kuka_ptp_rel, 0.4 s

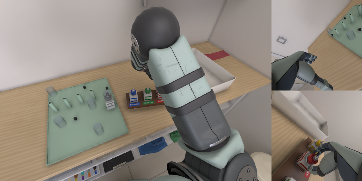R joints 135 -3 -16 104 28 -40 91, 427 -410 98, 1 0 -100, -48 -88 0, 36, tips 9 15 104, 21 63 105, 5 64 105, -8 34 51. L joints 158 -8 -42 124 -39 -5 -15, 457 326 203, 0 0 -100, -100 0 0, 81, tips 13 10 103, 18 -89 104, 3 -89 105, -11 -90 102. Torso joints 667. Base. Head -33 48. Camera 121 -43 598, 55 -36 -75, -54 -84 0

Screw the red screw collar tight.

R: PTP_REL {A1 4.01, A2 -2.15, A3 -1.91, A4 9.89, A5 -5.80, A6 18.44, A7 -14.68}
R: GRIP(35.2)
R: SET_thumb({thumb_x 1.5, thumb_y 1.1, thumb_z -0.5})
R: SET_index({index_x -1.1, index_y -1.3, index_z 0.1})
R: SET_middle({middle_x 0.0, middle_y -1.5, middle_z 0.0})
R: SET_ring({ring_x 0.0, ring_y 0.0, ring_z 2.0})
L: PTP_REL {A1 -0.10, A2 0.01, A3 0.06, A4 -0.17, A5 0.03, A6 -0.05, A7 0.12}
